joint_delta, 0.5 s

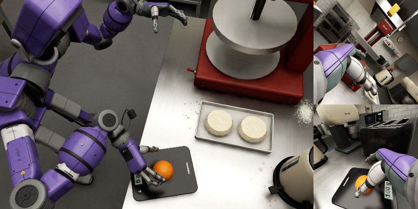R joints 126 60 -93 133 -145 99 -28, 550 -237 93, 67 20 -72, 35 -93 7, 95, tips 15 -8 124, 24 101 125, 7 103 126, -10 42 61. L joints 39 31 33 139 61 -62 79, 485 266 210, 59 -81 -7, -81 -58 -10, 96, tips 15 12 123, 21 -106 124, 4 -106 125, -13 -107 122. Torso joints 345. Camera 620 -557 1033, -11 49 -86, 98 22 0

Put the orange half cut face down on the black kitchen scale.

R572571576584617557453501t500496499i500504499m500504500r500499505 L500500499500499500500500
